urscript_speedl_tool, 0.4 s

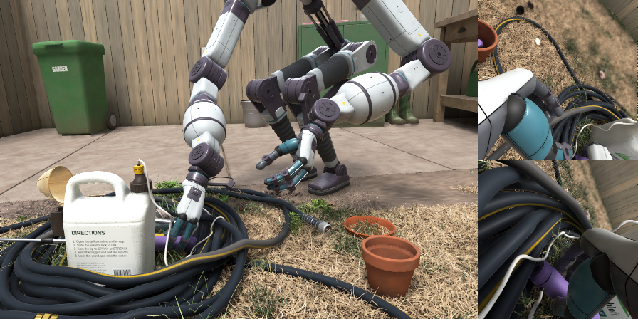R -195 443 884, -47 88 -2, 0 -2 -100, 27, tips 14 35 152, 34 80 154, 5 84 155. L 64 255 886, -90 43 -7, -27 -43 86, 48, tips 21 -23 153, 30 -92 155, 5 -92 154. Camera 494, -1 23 97, 100 4 0

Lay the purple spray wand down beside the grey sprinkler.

speedl(in_tool([0.001, 0.000, 0.002, 0.01, -0.01, 0.00]), a=5) # right
rq_move(229) # right
set_thumb([0.000, 0.000, 0.000]) # right
set_index([0.000, 0.000, 0.000]) # right
set_middle([0.000, 0.000, 0.000]) # right
speedl(in_tool([0.002, -0.010, -0.036, 0.03, -0.04, 0.01]), a=5) # left
rq_move(152) # left
set_thumb([0.000, 0.000, 0.000]) # left
set_index([0.000, 0.000, 0.000]) # left
set_middle([0.000, 0.000, 0.000]) # left
